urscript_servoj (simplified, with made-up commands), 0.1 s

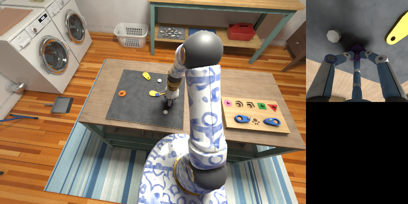R joints -19 39 -6 114 8 28 11, 467 104 46, 0 0 -100, 100 -7 0, 15, tips 0 -17 146, 14 8 146, -12 7 146. Torso joints 543. Base. Camera 8 159 777, 52 6 -85, 12 -99 0
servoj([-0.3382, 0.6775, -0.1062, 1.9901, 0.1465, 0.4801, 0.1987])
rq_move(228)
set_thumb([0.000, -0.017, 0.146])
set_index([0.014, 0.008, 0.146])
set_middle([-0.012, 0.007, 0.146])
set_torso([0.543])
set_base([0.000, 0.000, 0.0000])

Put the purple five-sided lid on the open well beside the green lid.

servoj([-0.2785, 0.6174, -0.0982, 2.0084, 0.1178, 0.5155, 0.1165])
rq_move(254)
set_thumb([0.000, -0.009, 0.143])
set_index([0.003, 0.002, 0.141])
set_middle([-0.003, 0.002, 0.141])
